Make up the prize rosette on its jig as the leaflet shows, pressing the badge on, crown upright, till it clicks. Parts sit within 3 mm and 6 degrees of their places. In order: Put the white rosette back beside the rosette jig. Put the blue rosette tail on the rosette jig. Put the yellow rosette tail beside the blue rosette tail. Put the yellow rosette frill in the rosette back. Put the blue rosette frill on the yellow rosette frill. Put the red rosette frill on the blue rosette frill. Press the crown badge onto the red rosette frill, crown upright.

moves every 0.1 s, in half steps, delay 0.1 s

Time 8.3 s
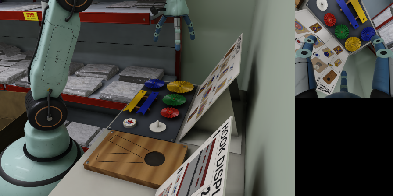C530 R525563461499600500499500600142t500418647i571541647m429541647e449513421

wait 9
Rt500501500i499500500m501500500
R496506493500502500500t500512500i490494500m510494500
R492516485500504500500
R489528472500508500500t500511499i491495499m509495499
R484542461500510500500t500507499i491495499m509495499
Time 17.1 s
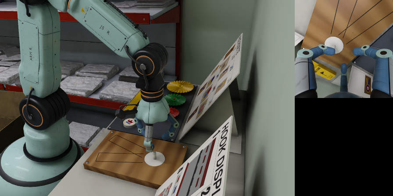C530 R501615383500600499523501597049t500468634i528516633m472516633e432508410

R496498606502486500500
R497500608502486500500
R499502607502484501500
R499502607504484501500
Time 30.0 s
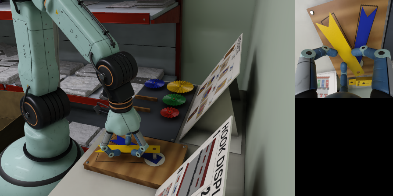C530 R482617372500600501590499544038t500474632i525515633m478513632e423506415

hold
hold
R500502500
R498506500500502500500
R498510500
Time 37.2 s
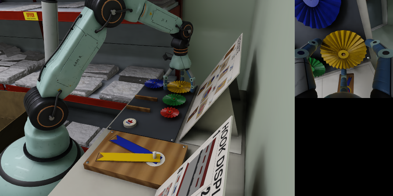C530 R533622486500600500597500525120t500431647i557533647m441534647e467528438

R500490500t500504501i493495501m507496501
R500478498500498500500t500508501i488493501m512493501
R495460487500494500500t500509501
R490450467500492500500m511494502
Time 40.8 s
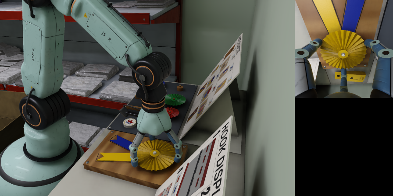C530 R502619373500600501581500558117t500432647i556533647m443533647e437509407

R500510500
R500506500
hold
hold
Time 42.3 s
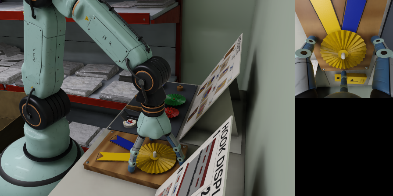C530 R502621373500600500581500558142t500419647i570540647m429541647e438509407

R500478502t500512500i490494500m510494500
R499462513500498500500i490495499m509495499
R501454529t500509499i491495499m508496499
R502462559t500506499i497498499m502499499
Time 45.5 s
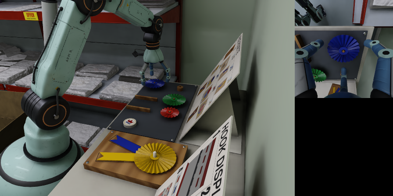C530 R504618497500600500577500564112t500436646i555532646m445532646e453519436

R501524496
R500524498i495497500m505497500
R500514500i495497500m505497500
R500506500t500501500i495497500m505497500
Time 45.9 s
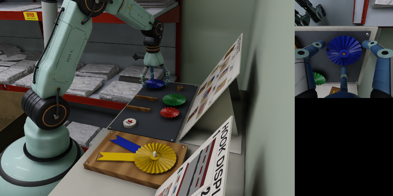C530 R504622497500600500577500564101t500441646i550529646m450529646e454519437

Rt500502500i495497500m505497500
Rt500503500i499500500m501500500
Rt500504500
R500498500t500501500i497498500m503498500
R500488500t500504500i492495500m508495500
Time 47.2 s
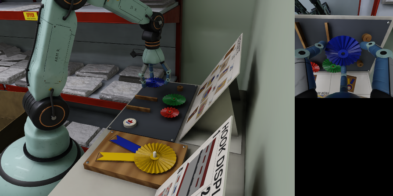C530 R503611473500600501576499565093t500443646i546527646m454526646e444512422

R498502387
R498502387
R496500388498498500500i489492500
R496500388
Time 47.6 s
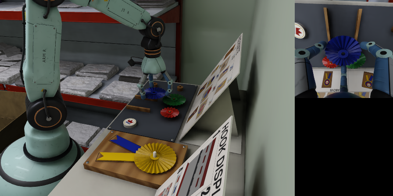C530 R503611449500600501575499566093t500443646i546527646m454526646e435508413

R498502387
R498502387
R498500389496498501500
R498500387
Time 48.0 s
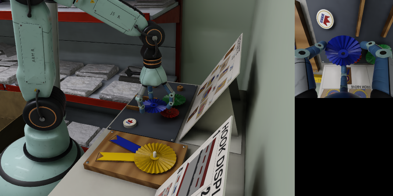C530 R503611424500600502575499566093t500443646i547527647m455526646e427507409

R498500387498498500500
R497500385
R497502385
R498502387496498501500
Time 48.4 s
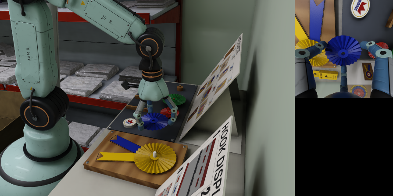C530 R502611400500600502574498567093t500443646i547527647m455526646e426507411

R498502389
R498508404
R499514420498498500500
R500518449
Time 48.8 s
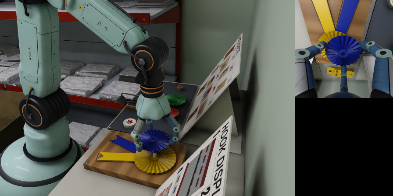C530 R502612378500600502573499568093t500443646i547527647m455526646e431507410

R500520475
R501512494
hold
R500502500498500500500
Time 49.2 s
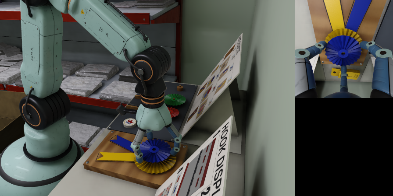C530 R502615373500600501573499569093t500443646i547527647m455526646e435508408

hold
R500500500
hold
R500500500
R500504502
R500510502
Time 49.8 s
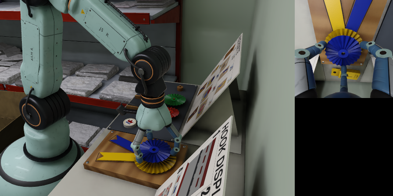C530 R502615373500600500573500569093t500443646i547527647m455526646e435508408

R500514500i488491499m511493500
R502516500
R502514500
hold
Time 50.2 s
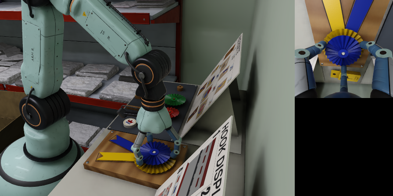C530 R502618373500600500573500569093t500443646i547526647m455526647e437509408

hold
hold
R500502500t500505500i494496500m505497500
Rt500501500i500500501m500500501
Rt500498500i502501500m498501500
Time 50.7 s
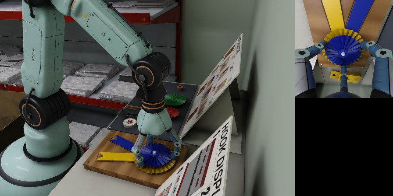C530 R502619373500600500573500569093t500443646i547526647m454526647e437509407

Rt500496500i503502500m497502500
Rt500490500i509505499m490506499
Rt500490500i509506500m489506500
Rt500495500m492505500
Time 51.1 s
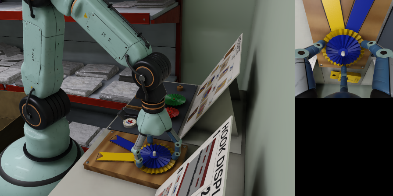C530 R502619373500600500573500569102t500438647i551529647m450529647e437509407

Ri502502500
hold
Rt500512500i496498500m504498500
R500490500t500515500i490495500m509495500
R501478504500498500500t500512500i490494500
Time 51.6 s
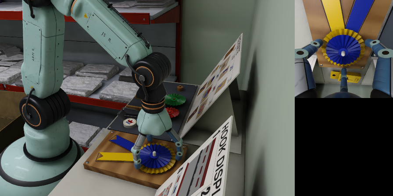C530 R502619373500600500573500569114t500436647i557533647m443533647e437509407

R505466519500494500500i491494500m509495500
R510462543500494500500i496498500m503498500
R517474572500494500500t500502500i497498500m503498500
R525488597500492500500t500494500i498499500
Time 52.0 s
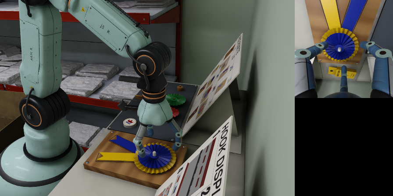C530 R503612377500600500571500571091t500447647i546526647m453527647e433508409

R529496604502492500500t500499500i492495499m507496499
R530498608502492500500i499499500m500500499
R528500609502492500500t500506500i495497500m504497500
R528502610502492500500t500503500i503502500m499501500
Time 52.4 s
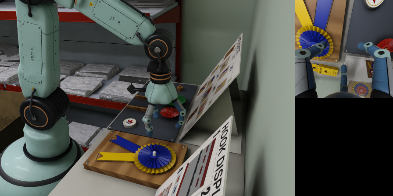C530 R509611399500600499566500575085t500446647i541524646m457525647e432508410

R530504608502494500500
R529508604502494500500
R523518587504492499500
R518528566504492499500m499500500
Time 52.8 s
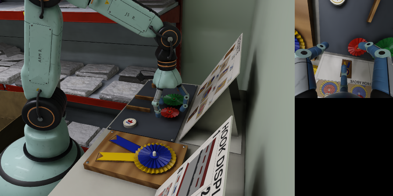C530 R515611423500600499562501578085t500449647i543525646m456526647e438509411

R511530538
R504526516502496500500
R501514504
R500504500
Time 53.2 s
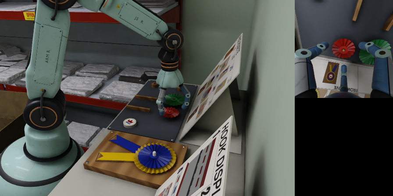C530 R517617433500600500559500581086t500449647i544525646m456526647e444511413

hold
hold
R500512498t500505500i495497500m504497500
R499524496
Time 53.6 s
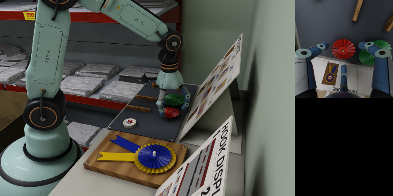C530 R517618433500600500558500581086t500449647i544525646m456526647e444511413

R500524498t500505500m504498500
R500516500t500505500i496498500m505498500
R500506500t500505500i496498500m505498500
Rt500505500i496498500m504498500
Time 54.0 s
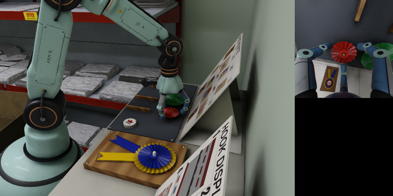C530 R517622432500600500558500581075t500454647i539523646m460523647e446512414

Rt500505500i496498500m504497500
Rt500505500i496497500m504497500
R500498500t500501500i499499500m501499500
R500488500t500504499i494496499m506497499
R499476496t500508498i490494498m510494498
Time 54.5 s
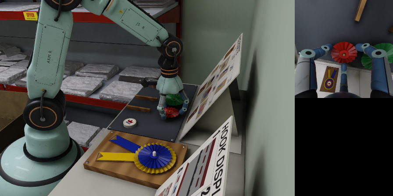C530 R517622432500600500558499581067t500459647i536521647m464521647e446512414

R496462482500502500500t500510497i488493497m512493497
R490452465500504502500
R480458435500504502500t500509498
R474474408498504500500
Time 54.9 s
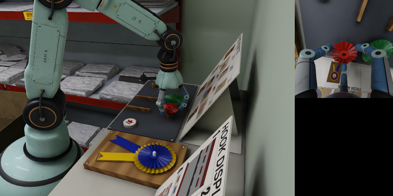C530 R516614428500600501560499580065t500460646i535520646m465521647e441510412

R471488396498504500500
R470496392498504500500
R471500394498504500500
R472502391498504500500
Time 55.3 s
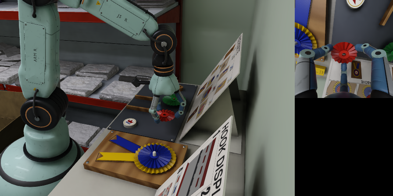C530 R510611407500600501562499579065t500460646i535520646m465521647e432508410

R473502393
R471504394499504502500
R474508409
R480514427498504500500
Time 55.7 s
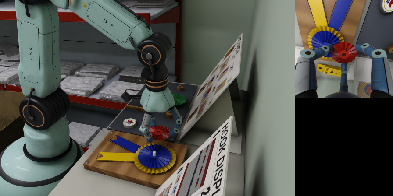C530 R504611384500600502564499577065t500460646i535520646m465521647e432508410

R489518455
R494520477
R498512492
R500504498
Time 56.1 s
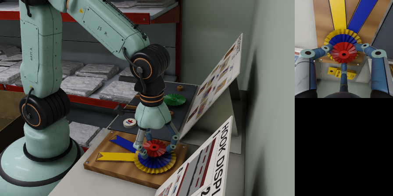C530 R501614373500600501565499576065t500460646i535520646m465521647e435508409

R500500500498502500500
R500500500
hold
hold
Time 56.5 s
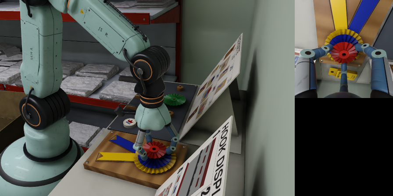C530 R501615373500600500566500575065t500460646i535520646m465521647e435508408

R500504500
R500508500
R500512500
R500514500
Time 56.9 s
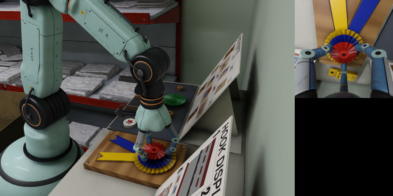C530 R501616373500600500566500575065t500460646i535520646m465521647e435508408

R500510500
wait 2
R500500500t500506499i491495498m509495498
R500502500t500502500i497498500m503498500
Rt500499500i501501500m499501500
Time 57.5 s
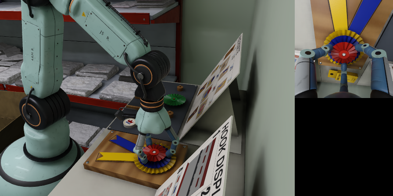C530 R501618373500600500566500575065t500460646i535520646m465521647e436509408

Rt500497500i503502500m497502500
Rt500495500i504503500m496503500
Rt500487500i512507500m488507500
Rt500489500i511506500m490506500
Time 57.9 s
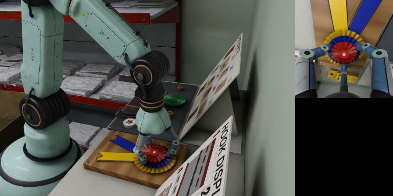C530 R501618373500600500566500575071t500457647i537522647m462522647e436509408

Ri510505500m491505500
Ri503501500m497501500
R500498500500498500500t500506500i495497500m505497500
R500490500500494500500t500512500i490494500m510494500
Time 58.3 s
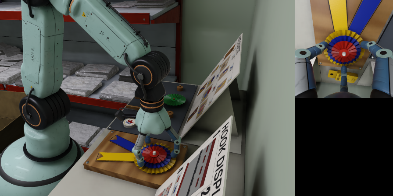C530 R501618373500600500566500575094t500446647i548528647m452528647e436509408

R499482502500488500500t500512500i490494500m510494500
R494472516500476500500t500506500i490494500m510494500
R486468534500466500500t500503499i495497499m505497499
R474476562500464500500t500503500i496498500m504498500
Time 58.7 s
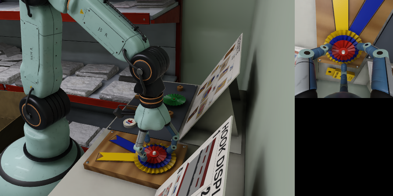C530 R501614374500600500558500581071t500458647i538522647m462522647e434508409

R464490583500464500500i497498499m503498499
R460498592500462500500t500506500i493496499m507496499
R459498594502462500500t500502500i497499500m503498500
R459500594502462501500t500499500i501501501m499501501
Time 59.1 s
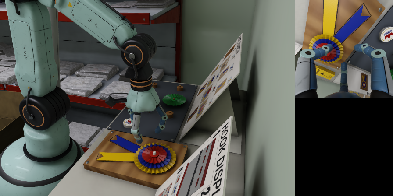C530 R493611390500600499533501594060t500461647i533519646m467519646e420506413

R461502594502462501500t500498500i503502501
R461508594502464501500
R464516589502464501500
R471530569502462500500
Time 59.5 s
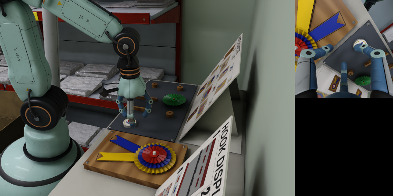C530 R484612411500600499505501600061t500461646i533519647m467519647e408506410

R480540546502464500500
R490536525502472501500
R496526511502480501500
R500514502502490500500
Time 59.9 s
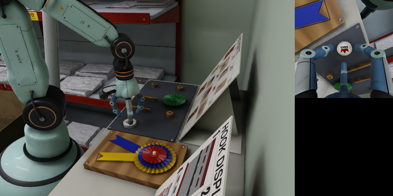C530 R480619421500600499480501598062t500461646i533520647m467520647e410506406

hold
hold
hold
R500512498t500505500i496497500m505497500
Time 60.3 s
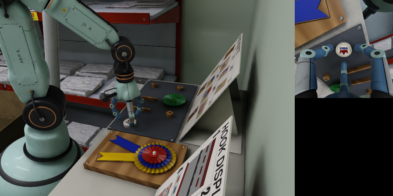C530 R480620422500600500475500597062t500461646i533520647m467520647e411506406

R500522498
R500520498i495497500
R500514500t500504500i495497500m505497500
Rt500504500i495498500m505497500
